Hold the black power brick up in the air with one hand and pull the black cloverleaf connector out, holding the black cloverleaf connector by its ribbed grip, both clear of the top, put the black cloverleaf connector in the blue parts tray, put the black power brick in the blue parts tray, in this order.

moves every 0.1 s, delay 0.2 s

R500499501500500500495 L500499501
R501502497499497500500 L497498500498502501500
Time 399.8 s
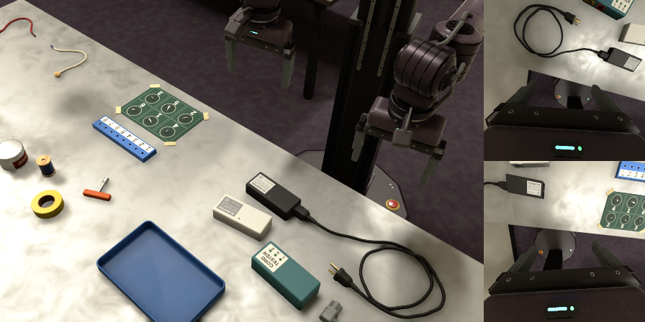C548 R510651443500600500413500549110e535608529 L565658385500600500413500549110e620610457

R501507491497491500489 L491495497494506502500
R501512485495485499500 L484491494489510502500
R501516479493480498495 L478488492486514503500
R501518476492477499500 L475487491484516504500
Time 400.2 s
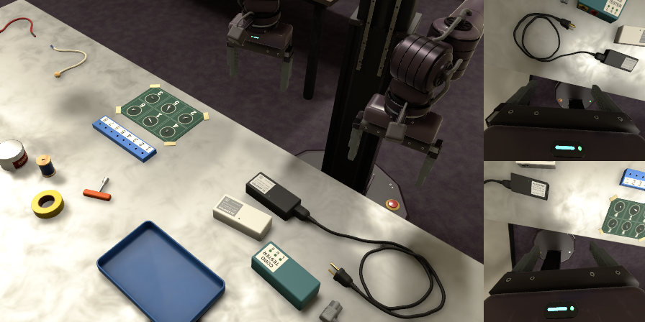C548 R510654440500600497408501540099e535608528 L562656384498600494416502554110e621610456

R502518476492476499494 L474486491484516504500
R502518476492477499500 L474485492484516504500
R502518476491477499495 L474485492484516504500
R502518476492477498500 L477487493486514504500
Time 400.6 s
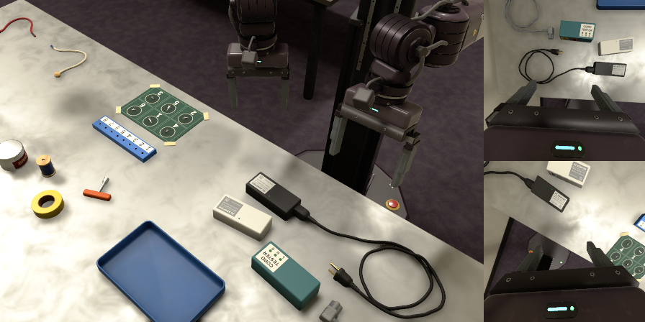C548 R510663428506599486400506501088e536609520 L549650380487594469433514573110e632609446

R502518477492477498496 L482490495489511503500
R502517477492477499500e486501478 L489494498493507502500
R501517477492477499500e480501478 L496497500
R501518478492477499500
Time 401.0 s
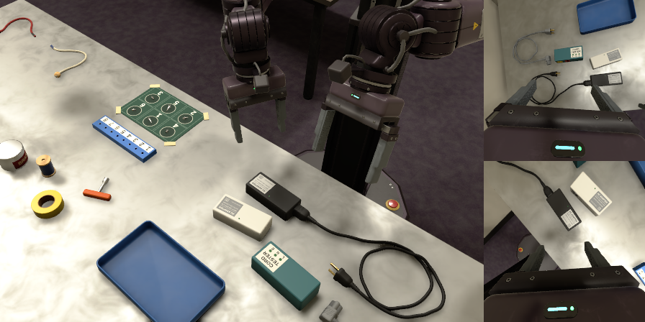C548 R511672417515596478407506464079e533610511 L541646377476587457445525580110e638605435

R502518478492477498500
R501515481493480498500
R501511485494484499500
R501506491496490500500
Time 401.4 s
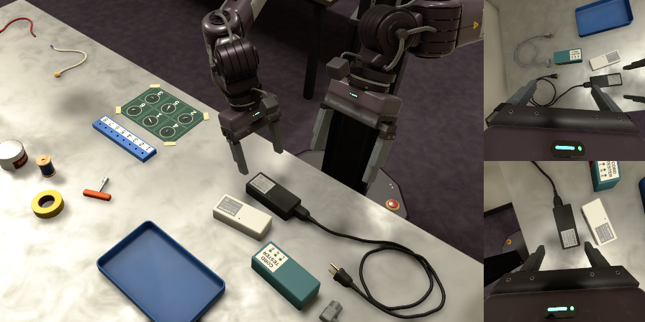C548 R511680407526593474424502434079e524609501 L541646378476587457445525580110e638605435

hold
R501499501
hold
hold
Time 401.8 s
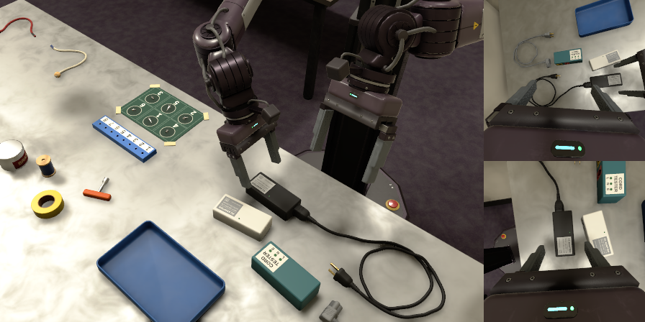C548 R511682404528592473431500428079e521609498 L541646378476587457445524580110e638605435

hold
R502508498
R505516495
R507520494499499500500
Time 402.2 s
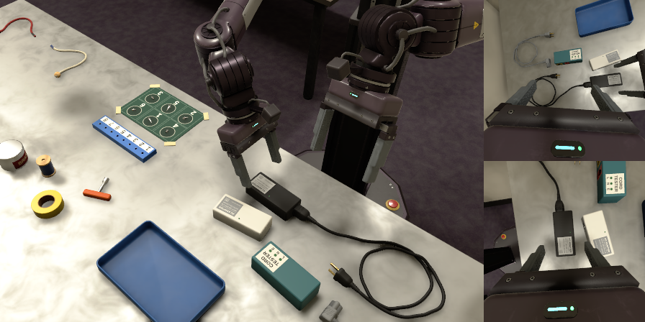C548 R512683404528592473430500428079e520608498 L541646378476587457445524580110e638605435

R507521494
R506518495
R505514497
R503507499
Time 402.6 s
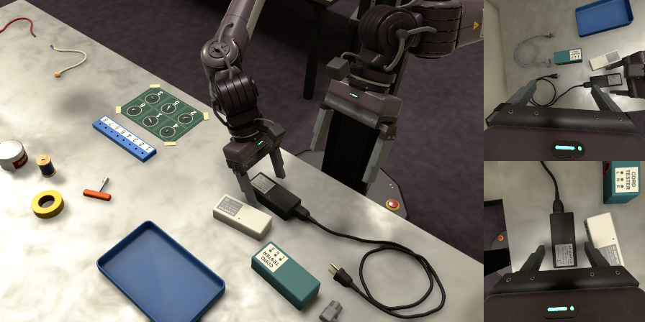C548 R515691401529592473431500427079e518608495 L541646378476587457445524580110e638605435

hold
hold
R500499502500500500460
R500499501500500500460
R500499501500501500460
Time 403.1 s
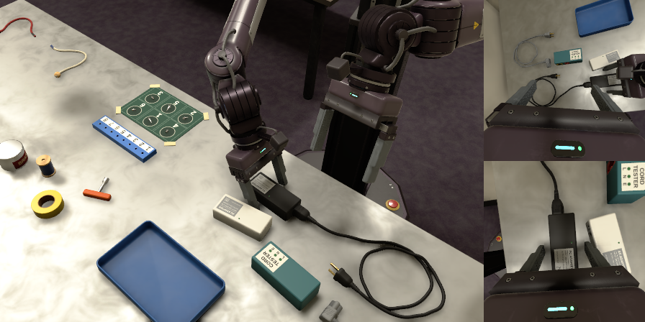C548 R515694400528592473431500427079e517607493 L541646378476587457445524580110e638605435

hold
R500499501500500500460
R500499501500500500460
R500499501500500500460
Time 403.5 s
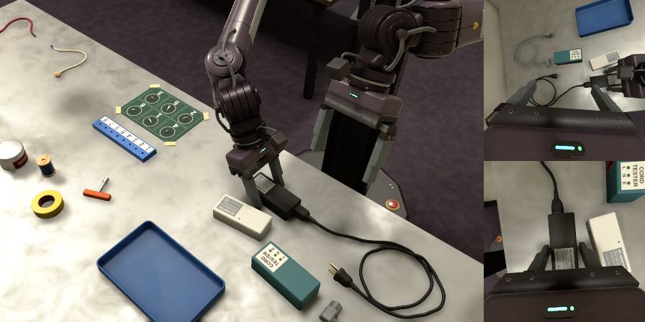C548 R515694400528592473431500428048e517607493 L541646378476587457445524580110e638605435

R500499501500500500490
R500499501500500500490
R500499501500500500490
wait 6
R501498502
hold
hold
hold
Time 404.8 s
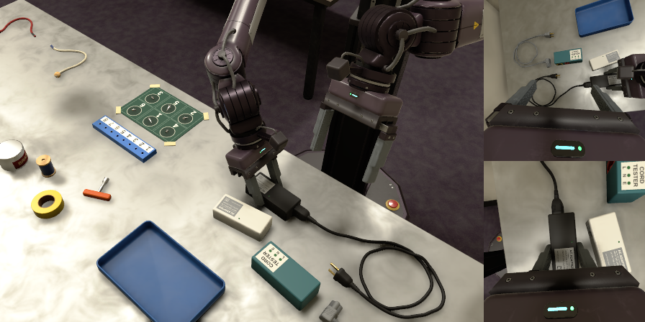C548 R515694401528592473431500428048e517607494 L541646377476587457445524580110e638605435

R500489501
R499478501 L499498501499501500493
R498467500 L494495499496505501500
R495460498 L488491497492508502486
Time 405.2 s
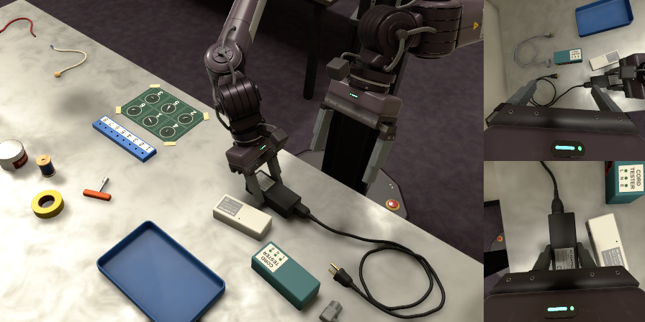C548 R515691401528592473431500428048e518607494 L541646377476587457445525580110e638605435

R486458495501500499500 L481488495487512503500
R478460492502500499500e505494477 L476485494484516504479
R472462490502500499500 L475484493484517504500
R470463489502500499500 L475483494483517504492
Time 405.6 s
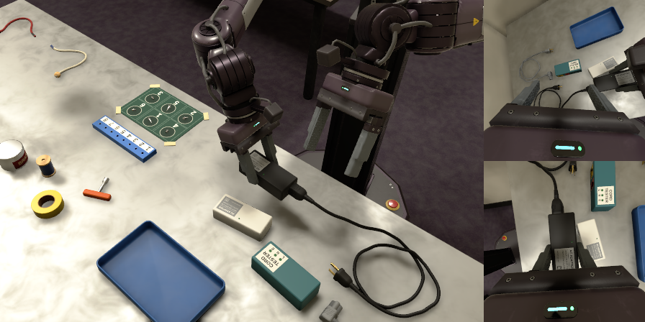C548 R509672399528592474431501428048e521607492 L532641375463577447459538583089e642599423

R469463489502500499500 L475483495483518504500
R470462489502499499500 L475483496483518504493
R470463490502499499500 L475483497483517505500
R469462489502500499500 L475482497483517505493
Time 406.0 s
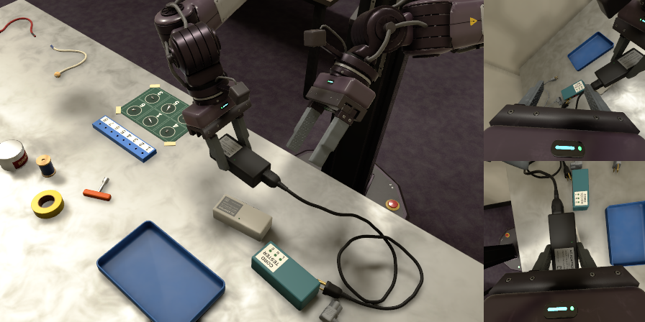C548 R495657394530593477431504428048e519601477 L521633372443559443479557580074e642591412

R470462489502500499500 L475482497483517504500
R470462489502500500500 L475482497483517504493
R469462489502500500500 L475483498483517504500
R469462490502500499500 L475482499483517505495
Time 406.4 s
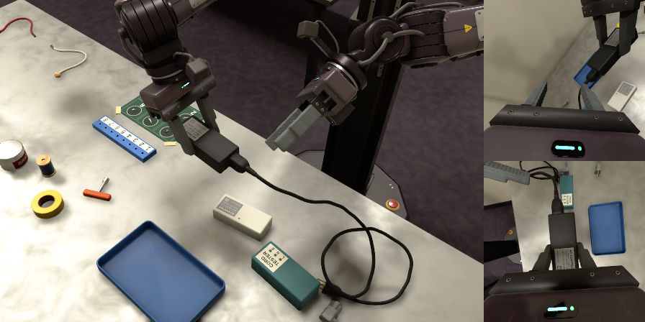C548 R483643390531593481431508428048e515593466 L511627371427542446492573568061e640588408

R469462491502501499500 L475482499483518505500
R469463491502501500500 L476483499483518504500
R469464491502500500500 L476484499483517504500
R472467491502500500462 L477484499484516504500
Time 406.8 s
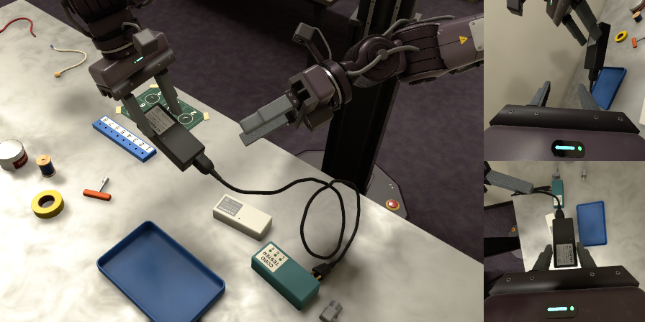C548 R467625384531594484431511429038e502578457 L498619370410522461502590545055e634584403

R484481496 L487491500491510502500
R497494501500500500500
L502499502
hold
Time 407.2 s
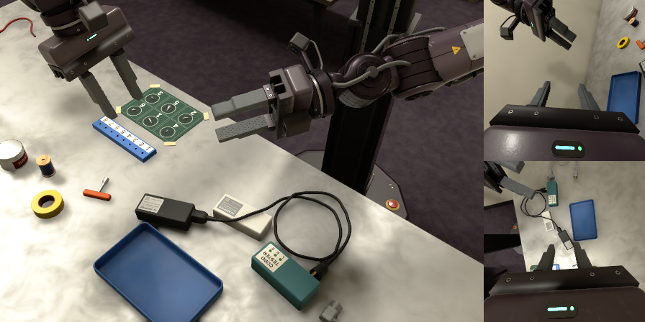C548 R458617381532594486431513429038e493569456 L491615369405513473505595530055e630582401

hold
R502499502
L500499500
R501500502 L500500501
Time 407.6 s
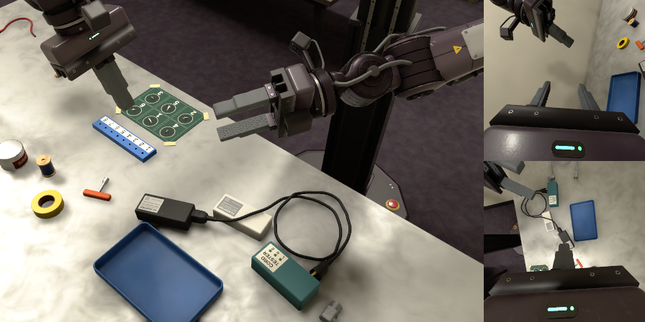C548 R459617381532594486431513429000e493569456 L492615369405513473504595531055e630582401

R502503503e496502501 L501504502e497505500
R502509503e496509501 L502510502e497511500
R502515502e496514501 L501516501e497517500
R502520502e494517502 L501521500e496520500
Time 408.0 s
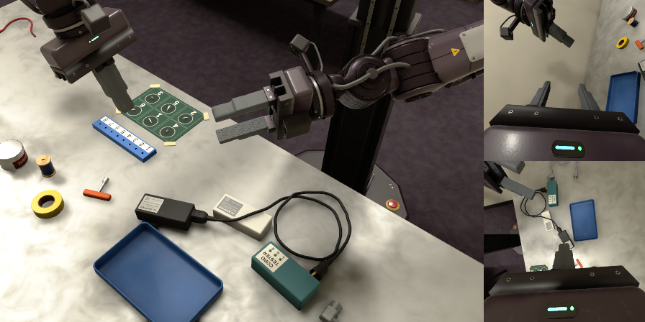C548 R459618382532594486431513429000e493570456 L491617370405513473505595531055e630583401

R502524502e494519502 L501524501e496522501
R501521502e495518501 L500521501e496521500
R501519502e496518501 L500520501e496521500
R502519502e496518501 L501519501e497521500
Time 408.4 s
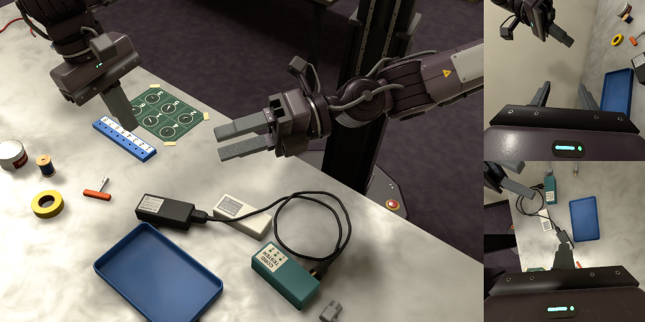C548 R459630381532594486431513429000e492581456 L491628369405513473505595531055e629594401

R502519503e496518501 L502519502e497521500
R502518503e496517501 L501519501e497520500
R502516502e496516500 L501518501e497519499
R501518502e496517501 L501519501e497520499
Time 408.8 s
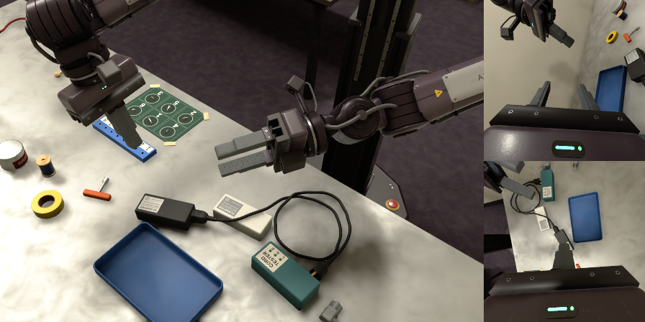C548 R459638382532594486431513429000e492588456 L492636370405513473505595531055e629601401

R501518502e496518501 L501518501e497520500
R502518502e496517501 L500519501e497520500
R502517502e497517500 L501518501e497520500
R502518502e497517501 L501518501e497520500
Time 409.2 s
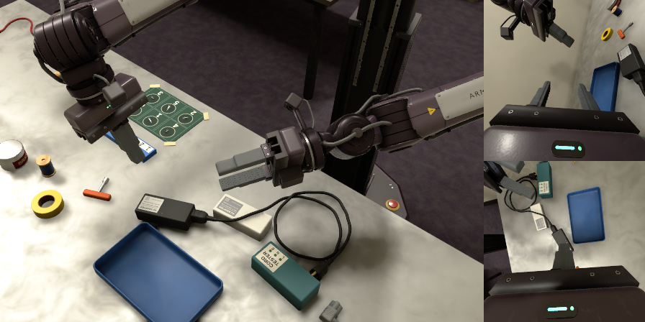C548 R459648381532594486431513429000e492599456 L491646369405513473505595531055e629612401

R502517502e496517500 L501517501e497519499
R502513502e497516499 L501514501e498518498
R501507502e498511499 L501507500e499513498
Re497502500
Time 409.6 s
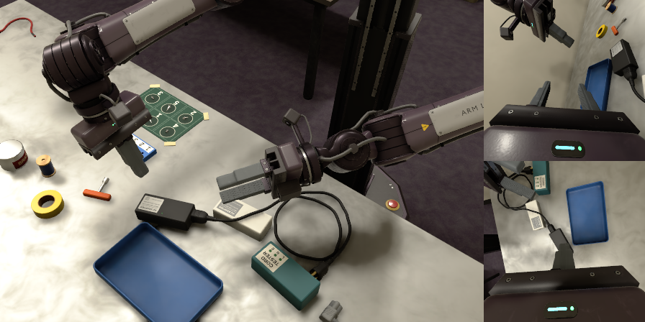C548 R459655382532594486431513429000e492605456 L492653370405513473504595531055e629619401

L501499501
hold
hold
hold
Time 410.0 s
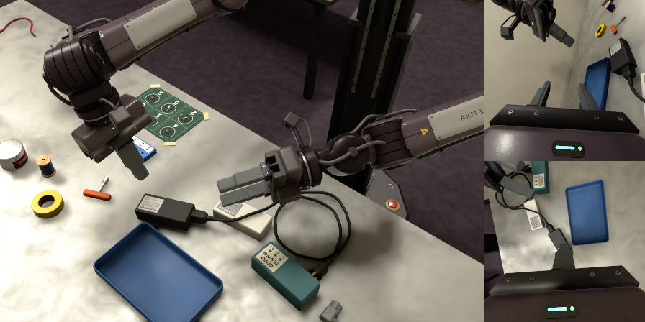C548 R459656382532594486431513429000e493608456 L492654369405513473505595531055e630621401

R504507504498496500540
R506517507496491499540
R508527510495487498540
R508533512493484498540
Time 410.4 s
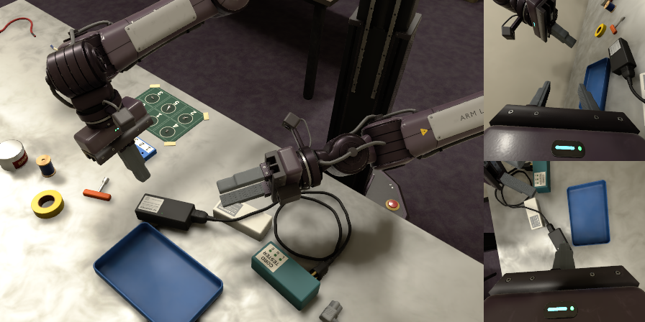C548 R460660382533593486436511424000e493610457 L492654369405513473504595531055e630622401

R508536513492482499540
R508534513493483499536
R508528511494486499500
R506520509495490499500
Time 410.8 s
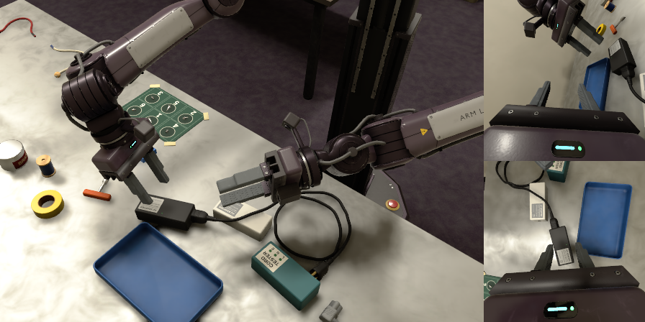C548 R462674386538591485455504411051e490614461 L491654369405513473505595531055e630622401

R504510505498495499500
hold
hold
R502498502
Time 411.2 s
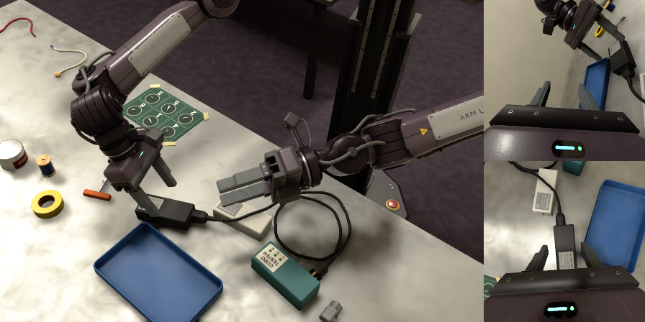C548 R464682389541590486467500406065e487615464 L492654369405513473505595531055e630622401

R503499502
R506505501500499500500
R509511499
R511516499
R512519499
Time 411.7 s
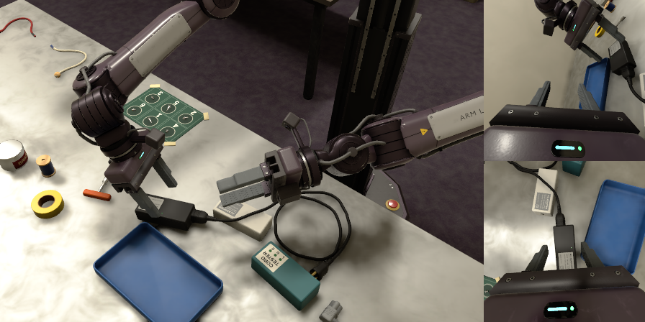C548 R465684388542590486468500405065e488616464 L492654369405513473505595531055e630622401

R510516499
R507511500
R504505501
hold
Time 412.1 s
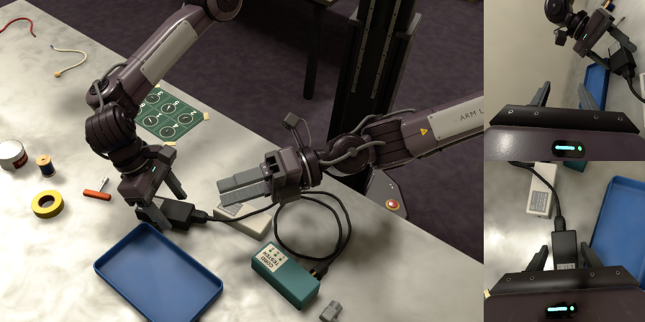C548 R469692387542590486468501405065e489617464 L492654369405513473505595531055e630622401

hold
R502498502499500500460
R502498502500500500460
R501498502500500500460
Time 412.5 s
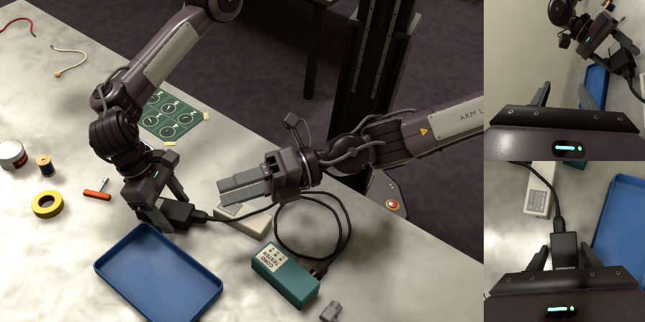C548 R469693387542590486468500405065e489617464 L492654369405513473505595531055e630622401

R501498502
hold
R502498502500500500460
R502498502500500500490
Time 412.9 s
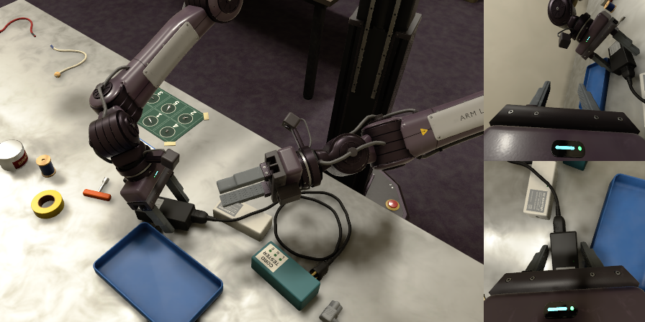C548 R470693387542590486468500405050e489617464 L492654369405513473505595531055e630622401

R502498502500500500490
R502498502500500500490
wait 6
R503497503
R504497503
hold
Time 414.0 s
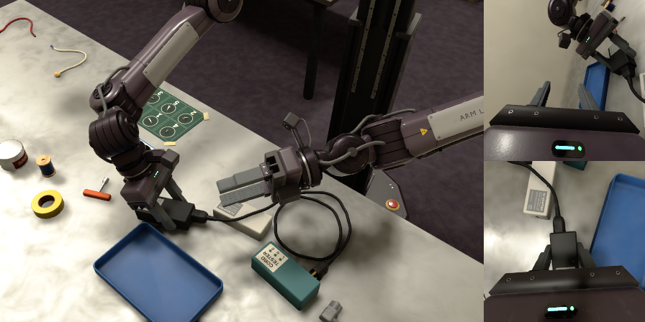C548 R470693387542590486468500405048e489617464 L491654369405513473505595531055e630622401

hold
R502489502
R502479502 L500498501
R501469501 L497492500499502501500
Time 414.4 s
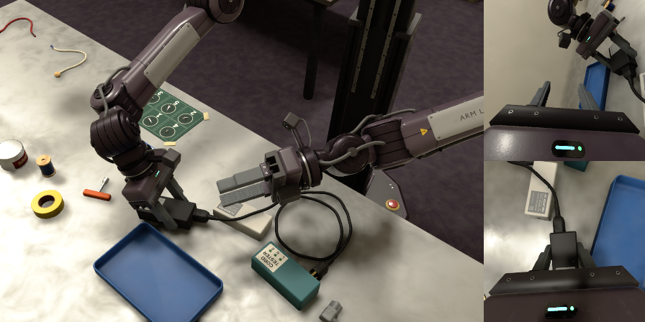C548 R470691387542590486468500405048e490618464 L491654369405513473505595531055e630622401

R500462499501501500500 L493485498497504503500
R496458494503506502500e504489488 L488479495495505504500
R492458488505511504500 L485475494495506505500
R488458481508516505500 L484474495495506505500
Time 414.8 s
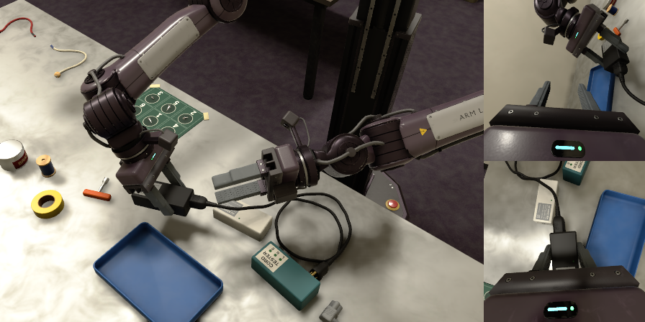C548 R469679386540590486465501406048e491617462 L489650369403510476503596528055e628621400

R484459478510519506500 L484477495496506504500
R484459480509519507500 L482483497497505503500
R485457483507517507500 L483489497498502502500
R490455488506513505500 L487494499499501501500
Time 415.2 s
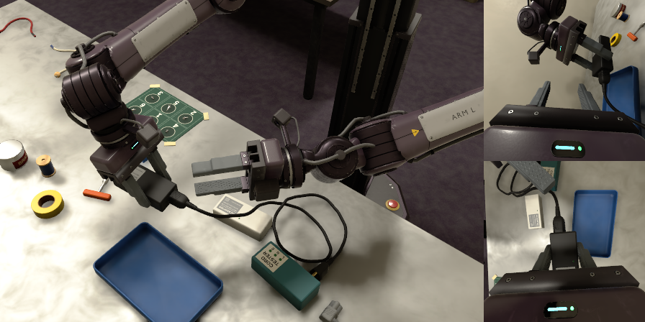C548 R463661377530595490443509418048e491608456 L481640366401502485498598521055e622618398

R494454493504509503500 L491497500
R499461497 L496498500
R502471501500501500500
R503484503
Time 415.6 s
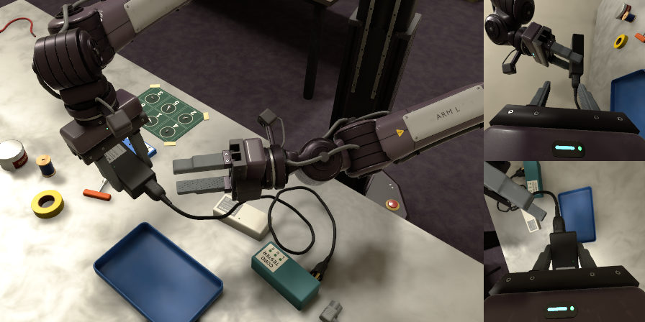C548 R457643371522597493429511431048e489596452 L475638365401500487497598520055e615617398

R503493503500500500500
hold
hold
hold
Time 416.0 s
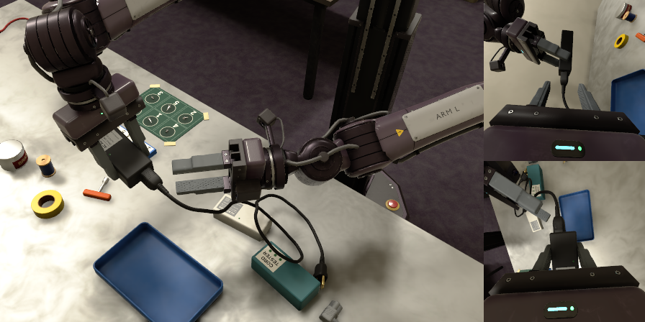C548 R457638371522597493429511431048e489592451 L475638365401500487497598520055e615617398

hold
R503498504 L502498502
R503499504 L503498502
hold
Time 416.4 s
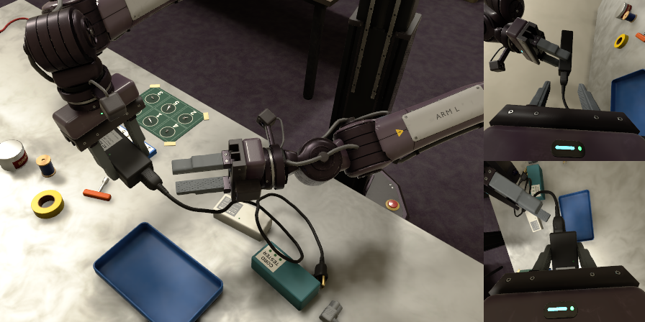C548 R457638371522597493429511431048e489593451 L475638365401500487497598520055e615617397

hold
hold
L494499501500500501500
L487499501
L482499500500499501500
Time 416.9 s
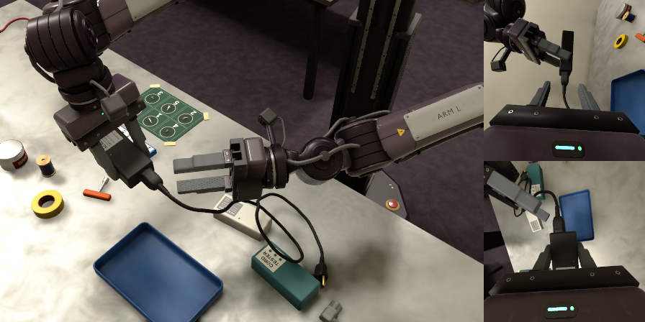C548 R458638371522597493429511431048e489593451 L475638365401500486497598520055e614617398

L481499498
L484498499
L490498499
L496499500
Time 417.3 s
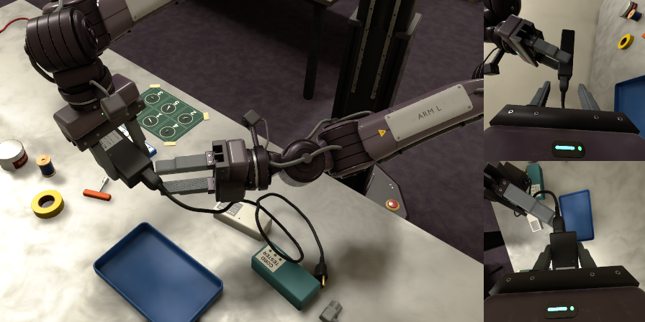C548 R457638372522597493429511431048e489593451 L468638364401499486496598520055e607617400

hold
hold
L502498501499500500460
L501499501499500500460
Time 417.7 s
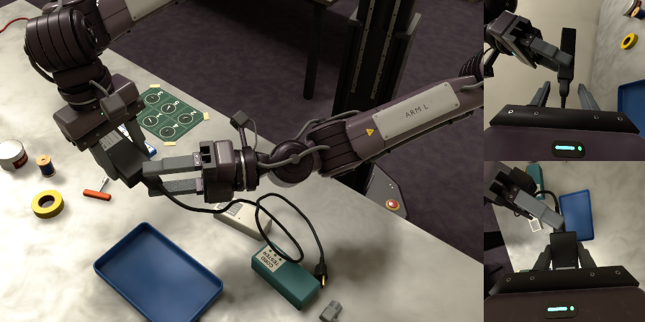C548 R457638372522597493429511431048e489593451 L464638364401499486496598520055e603617400

L501499501500500500460
L502498502500500500460
L502498501500500501462
hold
